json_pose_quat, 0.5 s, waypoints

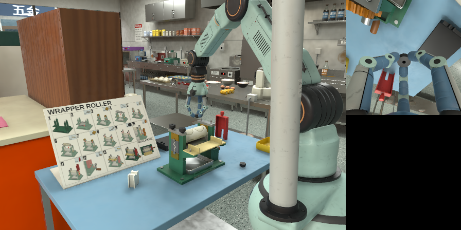R 521 -142 182, -1 0 -100, 100 1 -1, 20, tips 0 -17 146, 16 9 147, -16 10 147. Base. Camera -285 672 501, 74 -61 -27, -64 -77 0
{"arm": {"position": [0.521, -0.142, 0.182], "rotation": [0.006, -0.702, -0.712, 0.003], "gripper": 0.020, "thumb": [0.000, -0.017, 0.146], "index": [0.016, 0.009, 0.147], "middle": [-0.016, 0.010, 0.147]}, "base": [0.000, 0.000, 0.000]}

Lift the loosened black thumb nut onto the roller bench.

{"arm": {"position": [0.537, -0.155, 0.082], "rotation": [0.001, -0.949, -0.315, 0.000], "gripper": 0.005, "thumb": [0.000, -0.009, 0.143], "index": [0.004, 0.003, 0.141], "middle": [-0.006, 0.005, 0.142]}, "base": [-0.001, 0.000, 0.000]}
